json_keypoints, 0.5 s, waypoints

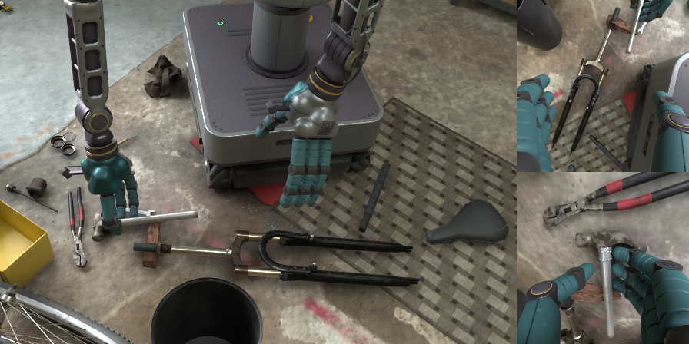R 383 -535 44, 26 5 -96, -95 17 -24, 35, tips 0 -33 232, 37 31 234, 0 30 235, -37 32 235. L 489 -108 347, 6 -33 -94, -98 -18 0, 202, tips 0 119 232, 37 -117 235, 0 -116 235, -37 -117 234. Camera 1372 -421 1402, -62 18 -76, 20 98 7
{"right": {"points": [351.8, -541.2, 159.4, 408.7, -539.3, 50.2, 356.6, -530.0, 36.9], "thumb": [0.0, -32.9, 231.9], "index": [36.8, 30.8, 233.6], "middle": [0.0, 30.0, 235.0], "ring": [-36.8, 31.7, 235.1]}, "left": {"points": [481.9, -67.9, 460.1, 380.4, -127.4, 346.8, 598.6, -88.3, 347.5], "thumb": [0.0, 119.1, 231.9], "index": [36.8, -116.9, 234.6], "middle": [0.0, -116.5, 234.6], "ring": [-36.8, -116.9, 234.1]}}

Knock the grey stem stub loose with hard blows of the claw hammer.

{"right": {"points": [352.7, -534.1, 152.2, 407.2, -532.0, 42.8, 362.8, -524.1, 30.8], "thumb": [0.0, -25.0, 231.8], "index": [36.9, 27.7, 234.5], "middle": [0.0, 29.2, 234.0], "ring": [-36.9, 30.1, 235.0]}, "left": {"points": [482.1, -68.1, 459.9, 380.5, -127.6, 346.7, 598.7, -88.5, 347.4], "thumb": [0.0, 119.8, 232.1], "index": [36.9, -117.4, 234.7], "middle": [0.0, -117.0, 234.4], "ring": [-36.9, -117.2, 234.3]}}
